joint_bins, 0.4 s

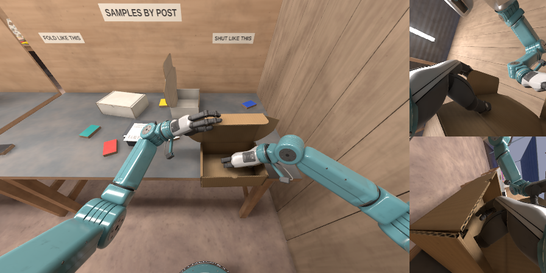R joints 48 46 -49 112 69 -54 -55, 503 -126 798, 45 6 -89, -7 100 4, 62, tips 14 8 124, 21 86 125, 4 85 125. L joints 45 6 -20 76 128 -71 -114, 532 -27 985, 26 -96 -13, 45 23 -86, 69, tips 13 -7 125, 21 -92 126, 4 -91 125. Torso joints 218. Base. Head 0 45. Camera 185 1 1274, 71 0 -70, 0 -100 0

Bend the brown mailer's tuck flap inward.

128 128 128 128 128 128 128 159 128 128 129 128 128 128 128 128 128 122 128 126 124 121 130 125 211 129 132 127 129 129 128 128 128 128 128 128 128 128 128 128
